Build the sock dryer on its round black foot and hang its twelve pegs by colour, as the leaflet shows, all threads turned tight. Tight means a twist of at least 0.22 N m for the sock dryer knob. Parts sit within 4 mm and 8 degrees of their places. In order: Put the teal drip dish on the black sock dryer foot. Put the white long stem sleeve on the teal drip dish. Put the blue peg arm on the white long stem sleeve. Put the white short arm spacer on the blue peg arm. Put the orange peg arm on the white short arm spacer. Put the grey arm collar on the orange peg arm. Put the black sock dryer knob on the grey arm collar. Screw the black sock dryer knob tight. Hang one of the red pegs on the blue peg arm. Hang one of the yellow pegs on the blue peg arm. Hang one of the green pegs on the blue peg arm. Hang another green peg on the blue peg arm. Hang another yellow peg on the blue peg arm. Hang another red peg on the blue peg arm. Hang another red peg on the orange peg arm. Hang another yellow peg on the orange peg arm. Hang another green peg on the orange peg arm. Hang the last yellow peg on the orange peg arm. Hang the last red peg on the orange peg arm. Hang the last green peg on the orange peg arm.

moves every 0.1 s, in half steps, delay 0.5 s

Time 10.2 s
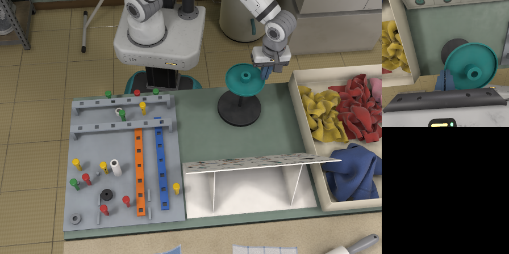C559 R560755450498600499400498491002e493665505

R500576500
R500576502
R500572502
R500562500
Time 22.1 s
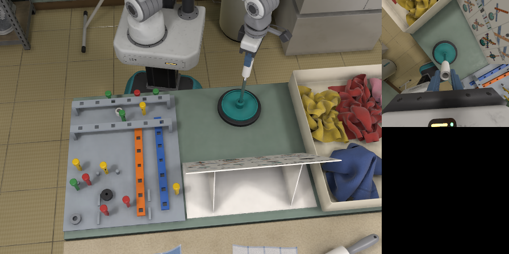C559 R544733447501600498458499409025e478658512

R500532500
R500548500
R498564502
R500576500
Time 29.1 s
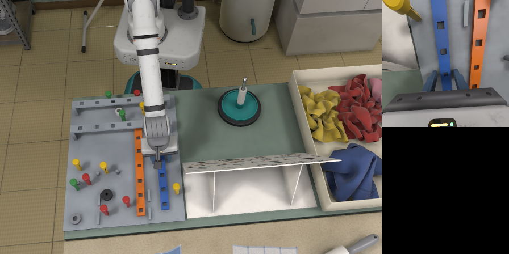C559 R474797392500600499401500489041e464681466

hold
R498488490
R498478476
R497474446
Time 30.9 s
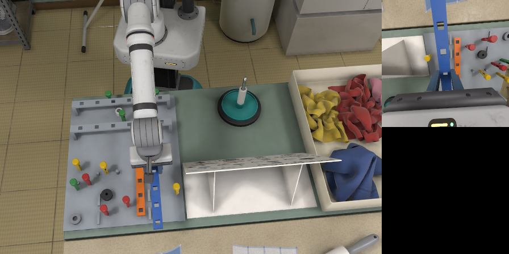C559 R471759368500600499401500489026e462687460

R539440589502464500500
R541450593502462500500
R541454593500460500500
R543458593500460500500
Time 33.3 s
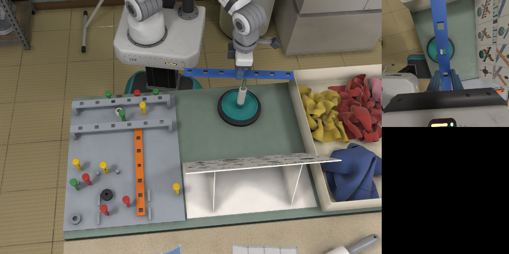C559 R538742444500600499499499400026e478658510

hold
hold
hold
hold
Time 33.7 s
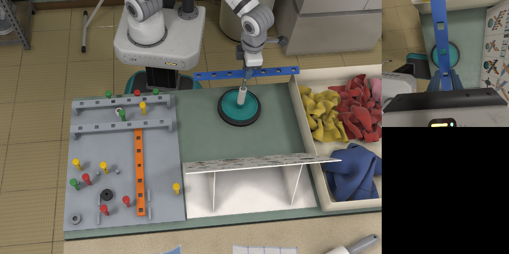C559 R544748448501600500509500400026e481659509

R500508500500500502500
R500518500
R500524500500500502500
R498522500500500502500
R498520500
R500520500
R500520500
R500524500
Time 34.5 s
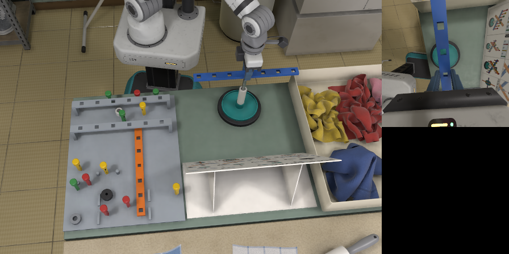C559 R544750448500600499509499400026e482660509

R500536500
R498550498
R498548498
R498538498
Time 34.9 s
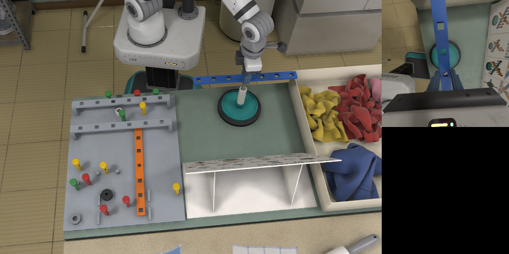C559 R544754447499600500509500400026e483660508

R498526498
R498518498
R498510498
hold
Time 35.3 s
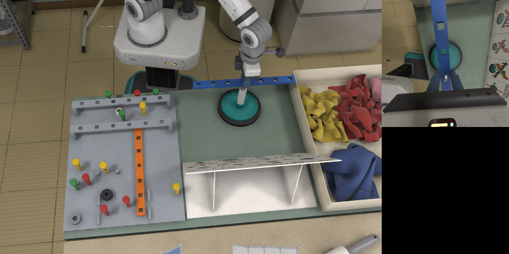C559 R544761448499600500509500400026e485661506

hold
hold
hold
R498500498498494500509
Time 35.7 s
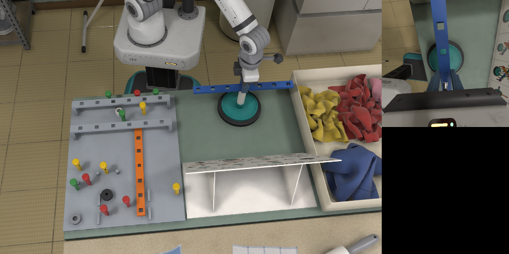C559 R544767448499600500509500400026e487663504

R500500498498488500500
R498500498500480502500
R498500498500476502500
R500500498500478500509
R500500498498484500509
R500500498500492500509
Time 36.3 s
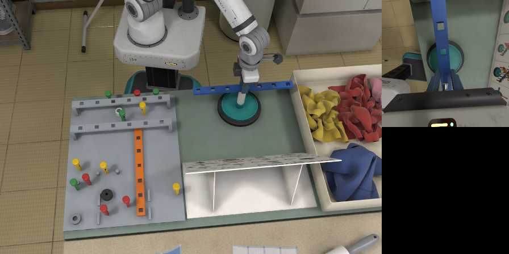C559 R544768448500600499511499401026e487663504

R498500498500496500500
R498500498500498500509
hold
hold
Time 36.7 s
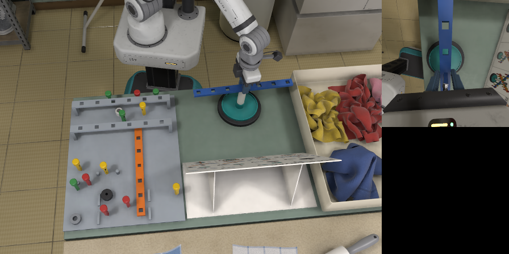C559 R544768448499600499523499403028e487663504

R498500498500502500490
R498500498500508500500
R498500498500518500500
R500500498498524500500
R500500498498524500500
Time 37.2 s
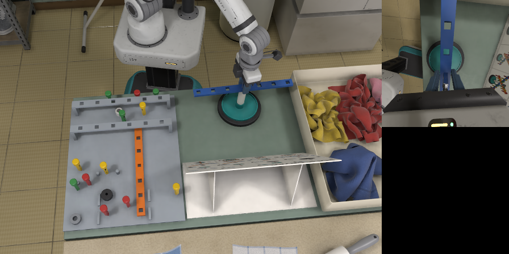C559 R544768448499600499526499404029e487663504

R502500500500522500490
R502500500500518500500
R502500500500512500500
hold
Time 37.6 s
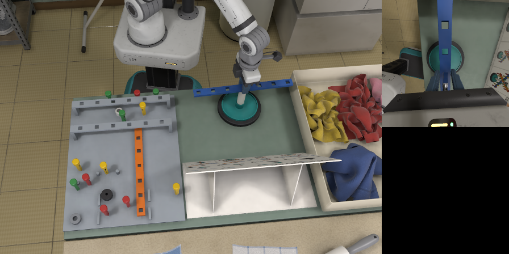C559 R544768448499600499522500403027e487663504

hold
hold
hold
hold
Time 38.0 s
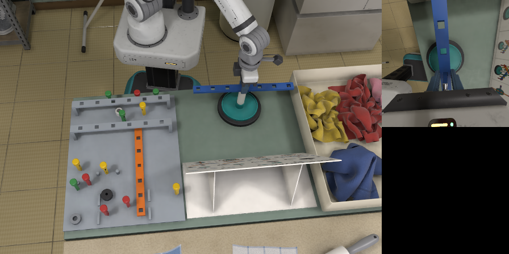C559 R544768448499600499506499400026e487663504

hold
R500500500500498500500
hold
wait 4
R500500500500500500512
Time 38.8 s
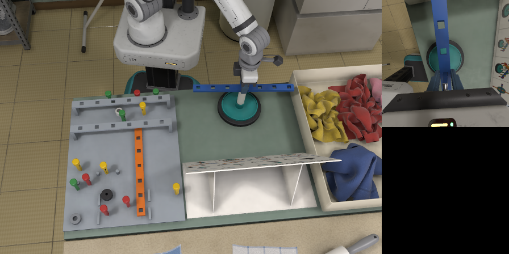C559 R544768448499600499503499400026e487663504

hold
hold
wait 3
R500488500
R496474500
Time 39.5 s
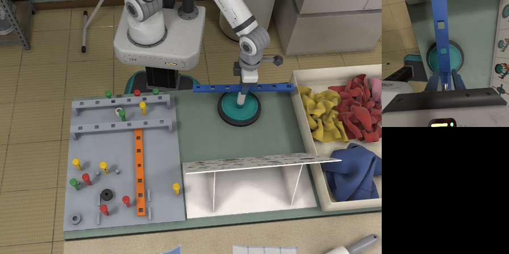C559 R544768448499600499503499400037e487663504

R474464498500506500500
R446466497500516500500
R416474493500526500500
R398484493500530500500
R388492492500532500500
R386494490500534500500
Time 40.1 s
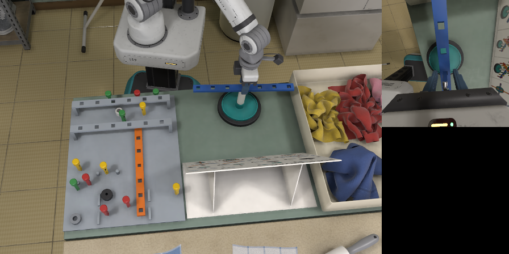C559 R544767447499600499503499400038e486662505

R388498484500536500500
R388502480500536500500
R390508474500536500500
R392510468500536500500
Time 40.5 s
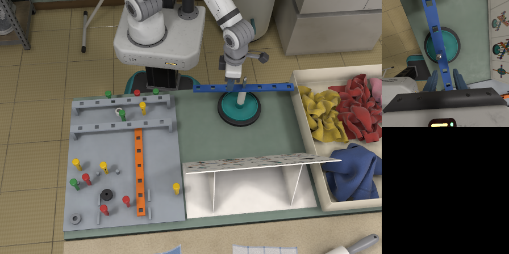C559 R529760446499600499488499401038e477658509

R395516461500534502500
R397522455500534502500
R399526449500536502500
R401528447500536500500
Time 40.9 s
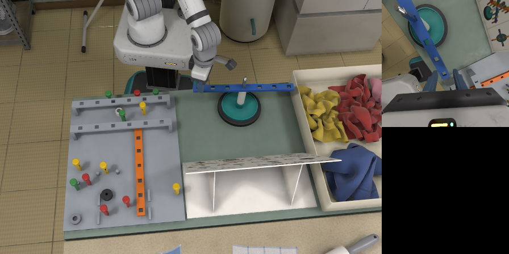C559 R509760444500600500467500405038e467655514

R397528459500536500500
R392524476498536502500
R388518494498536502500
R390514506498536502500
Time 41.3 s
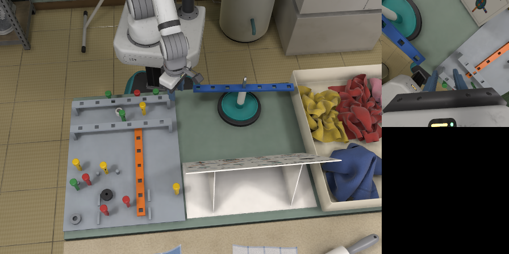C559 R487762437500600500445500416038e462655512

R400514511500532500500
R416514515500526502500
R446516511500516502500
R474520504500508502500
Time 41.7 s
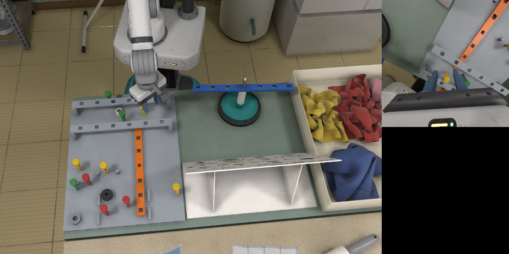C559 R463768428501600500424500435038e457657505

hold
R498506500
hold
hold
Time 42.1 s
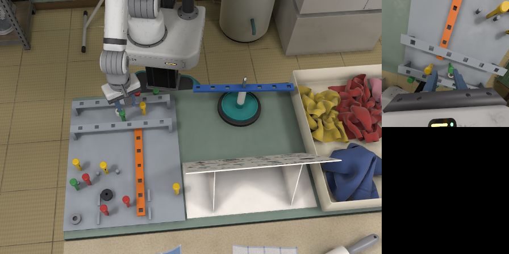C559 R443771430501600499411500454038e451657505

hold
R500510500
R500522500
R500534500
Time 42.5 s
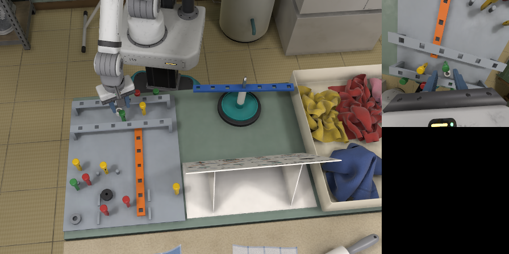C559 R440774431500600499410500457038e450658503

R500538498
R500532500
R500524500
hold
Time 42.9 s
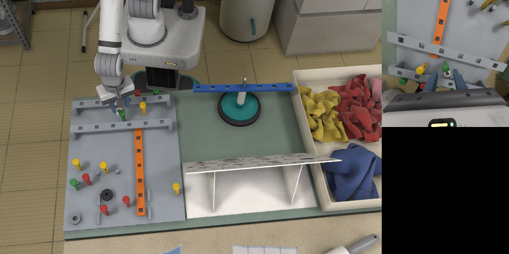C559 R440775431500600499410500457038e450658503

hold
hold
R500500500500500500462
hold
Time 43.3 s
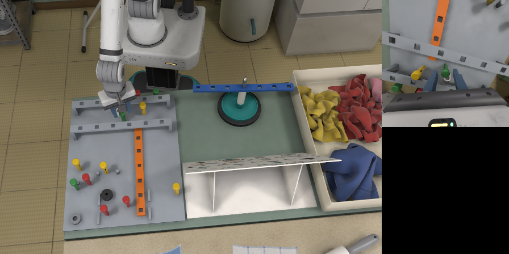C559 R440782431500600499410500457038e449660498

hold
hold
hold
hold
hold
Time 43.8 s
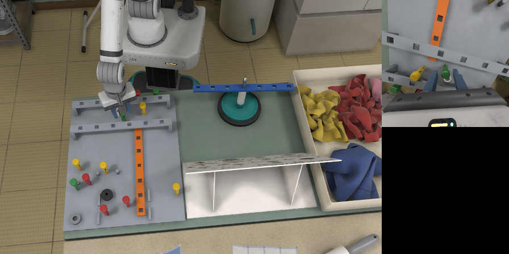C559 R440783431500600499410500457036e449660497

hold
R500486502
R500472502500496500500
R502456508500486500500
R502444510500476500500
R498436498500470500500
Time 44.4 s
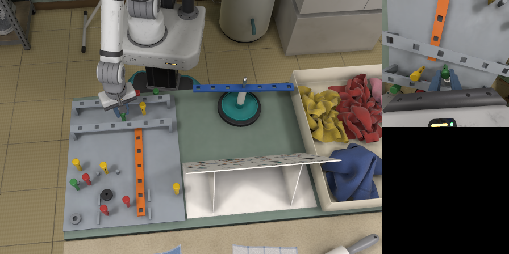C559 R440783431500600499410500457021e449660497

R488434480500466498500
R477446460500466498500
R471460450500466500500
R473476448500470500500
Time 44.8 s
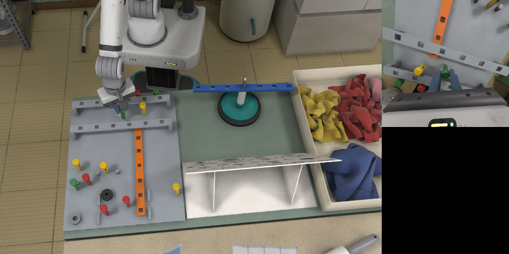C559 R440777432500600499413500451021e450658501

R479488452500476500500
R486504470500486500500
R494514486500492500500
hold
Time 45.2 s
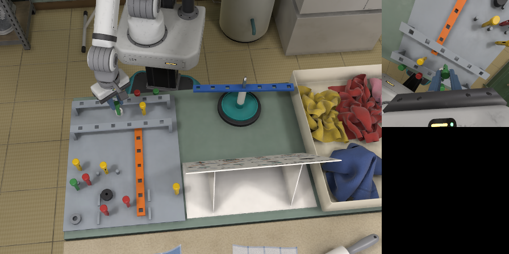C559 R438766428501600499424500435021e450657506

R500504498
hold
hold
hold
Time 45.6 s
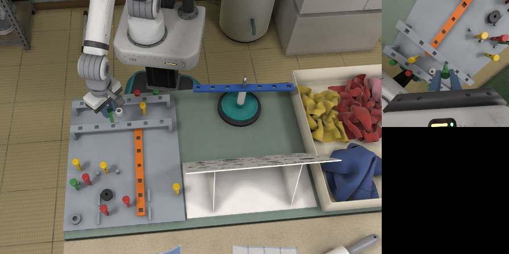C559 R433763419501600500437500422021e448659499

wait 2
R498510502
R498520502500498502500
R498526502
R500528500
R500536500
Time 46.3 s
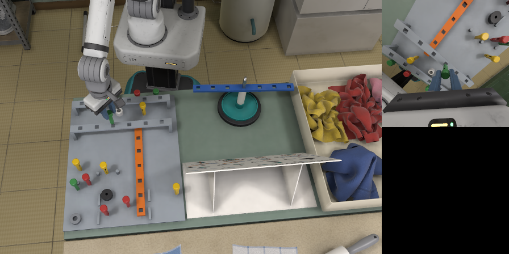C559 R433764419501600500438500422021e448660498

R500544500
R500548500
R500546500
R500536502
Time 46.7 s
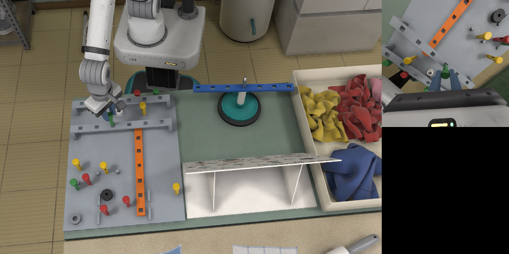C559 R433768419500600500438500421021e448660497

R500524500
R500512500
hold
hold
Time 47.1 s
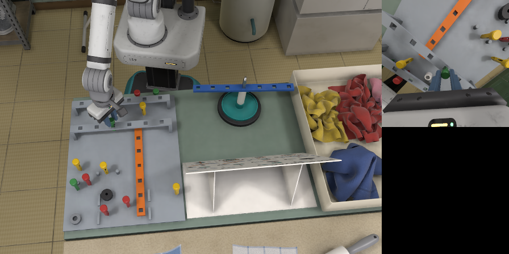C559 R433777419500600500438500421021e447662492

hold
R500498500500500500512
hold
hold
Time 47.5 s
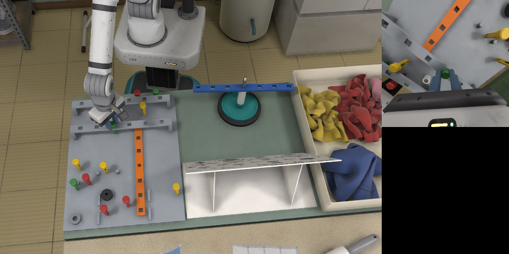C559 R433782419500600500438500421021e446664489

hold
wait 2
R500488500
R500470500502502500500
R498444502504512504500
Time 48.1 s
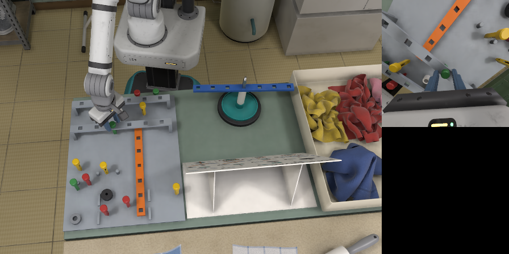C559 R433782419500600500438500421033e446664489

R498426504508522510500
R498418506510530512500
R498422506512534514508
R498436512514536514500
R498454518516534512500
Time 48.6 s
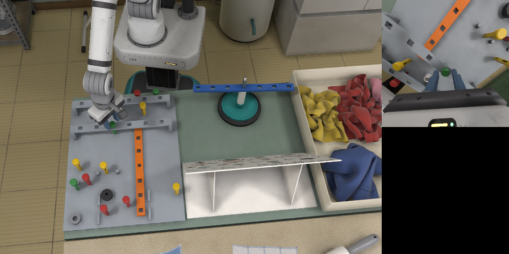C559 R433778419500600501437500422033e446663490

R500498528516534510500
R503540536516534510500
R507572536518534508500
R508582532518534508500
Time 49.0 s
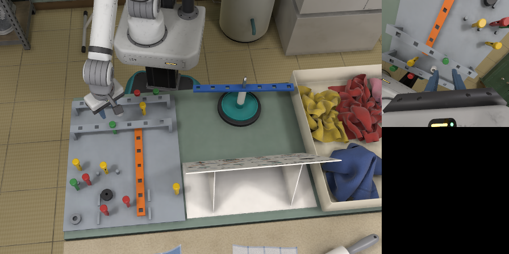C559 R432764420494600507424500435033e449660496

R510588526518536506500
R512582522516534506500
R508560528516530504500
R503538536514526502500
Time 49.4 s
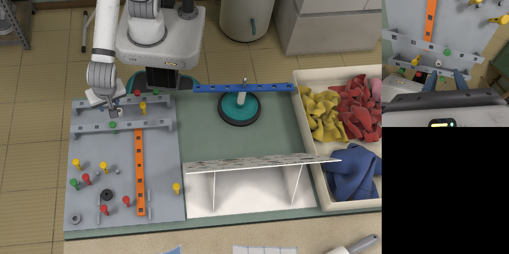C559 R432764426489597522409499458041e449661494

R498526534508516500500
R498522522
R500514508500502500500
hold
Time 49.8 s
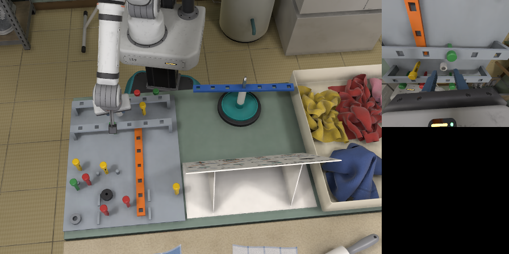C559 R435781431492593536402499481041e448667483

R498500500500500500500
hold
hold
hold
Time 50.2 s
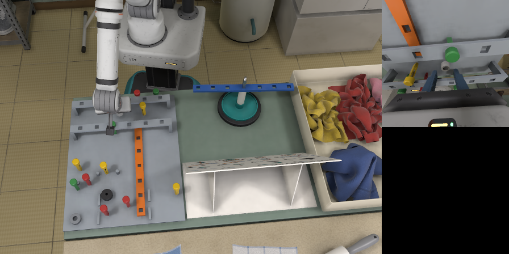C559 R435786437496591541400500490041e447669480

R500510506
R500522512
R498532516
R498536518500498500500
R498532516
R498524512
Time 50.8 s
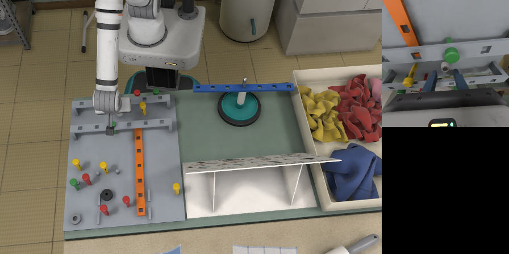C559 R434787437496591541400500491041e447670479

hold
R500506504502502500460
hold
hold
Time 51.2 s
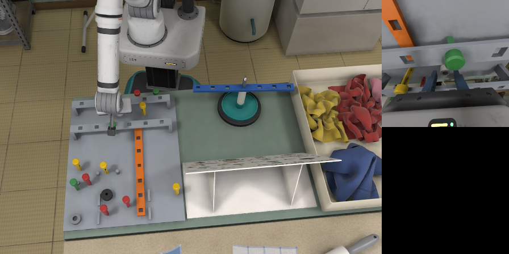C559 R434792440496591541400500490041e446671478

hold
hold
hold
hold
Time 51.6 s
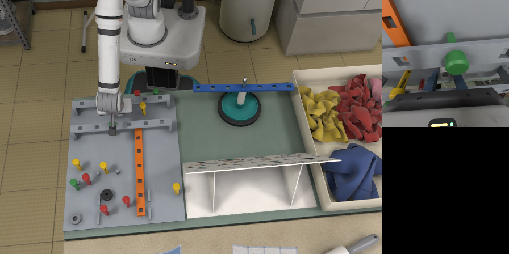C559 R434795441495591540401499490038e446671477

hold
R500496494
R502486484
R510462466502500500500
R523438458
R546418465
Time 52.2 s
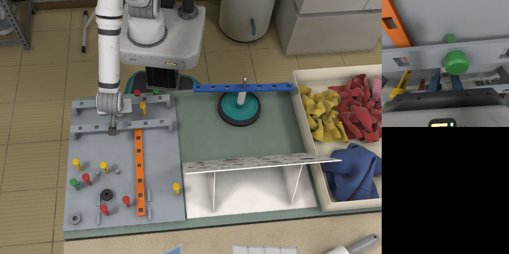C559 R434795441495591540400499490025e446671477

R566416483
R586424497
R596436505
R604448509500500500500
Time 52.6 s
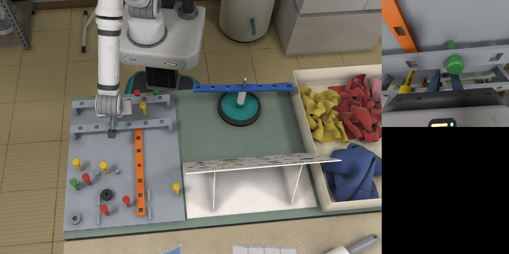C559 R435790436496591542400499490025e446672477

R608456510
R610460512
R610462512
R610462512
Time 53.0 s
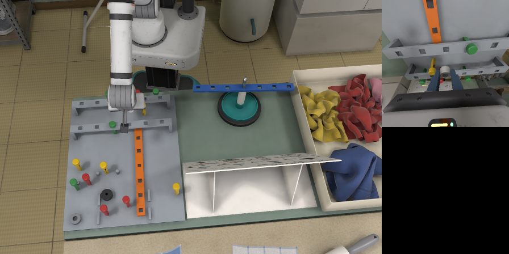C559 R450774433495591541400499490025e453667483

R610464512
R610464514
R610464514
R610464514498500498500
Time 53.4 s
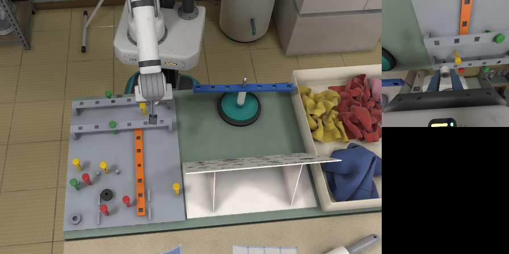C559 R471765435495591541401499490025e461664489

R610466516
R610468520
R612470522
R610470524
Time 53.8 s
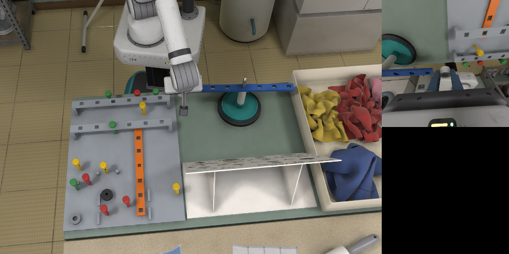C559 R494757438495591541401499490025e469663492

R608472526
R598474527
R584482525
R556496515500502500500
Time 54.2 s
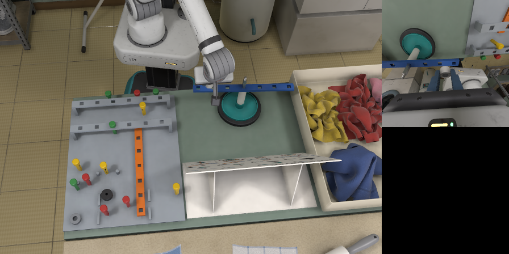C559 R514751441495592540401499490025e477664494

R530508508
R510510502
R502504500
hold
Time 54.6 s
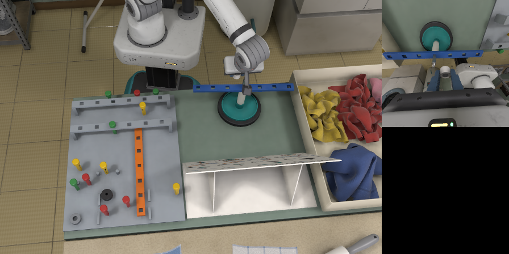C559 R538745447495591540401499490025e485666494

R500500500
hold
hold
hold
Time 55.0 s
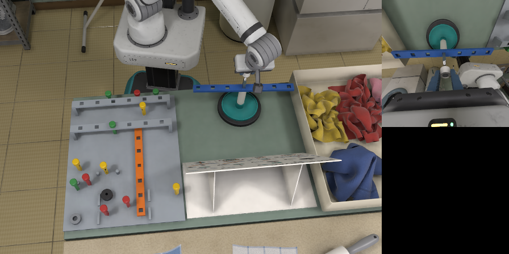C559 R544746448495591540400499491025e489668494

R500510500
R502520500500500498500
R502526500
R500524500
R500524500
R500524500
R500530500
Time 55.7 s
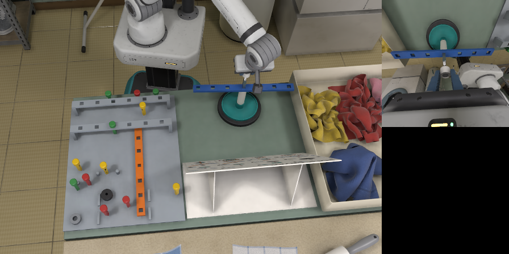C559 R544746448496591540400499491025e489668493

R500534500
R500540500
R500540500
R498532500
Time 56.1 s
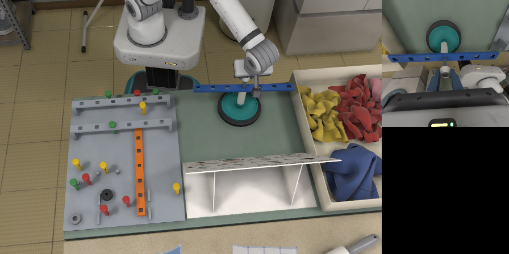C559 R544752448496591540400500491025e490669492

R500522500
hold
hold
hold
